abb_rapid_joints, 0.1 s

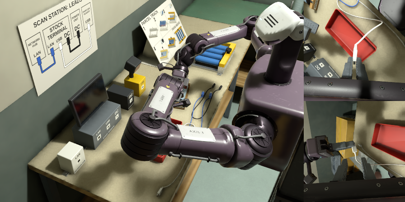R joints 94 66 -97 120 -37 36 145, 409 -56 224, -11 84 -53, 20 -50 -84, 32. L joints 118 40 -110 128 -58 4 37, 413 46 180, 21 -29 -93, -58 73 -36, 8. Torso joints 747. Base. Camera 54 849 1015, 34 -70 -63, -90 -44 0
T_ROB_R: MoveAbsJ [93.6,66.3,-96.7,119.8,-37.3,35.9,144.7], vmax, fine, tool0;
T_ROB_R: g_MoveTo 31.6;
T_ROB_L: MoveAbsJ [117.7,40.1,-109.6,127.7,-58.2,4.2,37.5], vmax, fine, tool0;
T_ROB_L: g_MoveTo 7.8;
Set_torso [747.0];
Set_base [0.0,0.0,0.0];

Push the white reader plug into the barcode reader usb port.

T_ROB_R: MoveAbsJ [86.4,64.7,-98.2,117.0,-28.8,37.9,139.9], vmax, fine, tool0;
T_ROB_L: MoveAbsJ [116.8,38.5,-108.3,126.4,-55.4,3.7,31.8], vmax, fine, tool0;
T_ROB_L: g_MoveTo 0.0;
Set_base [0.0,-0.2,0.0];
